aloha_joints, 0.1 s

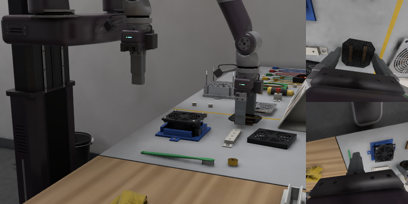R joints 0 7 47 117 0 10 0, 309 -191 989, 0 0 -100, -1 100 0, 0. L joints -10 67 20 64 0 28 4, 524 110 841, 1 0 -100, 10 99 0, 94. Torso joints 827. Base. Camera 735 -1070 1163, -39 89 -23, 92 40 0
[-0.171, 1.166, 0.357, 1.115, -0.008, 0.493, 0.075, 1.00, 0.006, 0.117, 0.819, 2.034, -0.009, 0.175, -0.003, 0.00, 0.827, 0.000, 0.000, 0.000]

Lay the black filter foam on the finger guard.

[-0.170, 1.166, 0.357, 1.115, -0.008, 0.495, 0.074, 0.86, 0.006, 0.117, 0.819, 2.034, -0.009, 0.175, -0.003, 0.00, 0.827, 0.000, 0.000, 0.000]
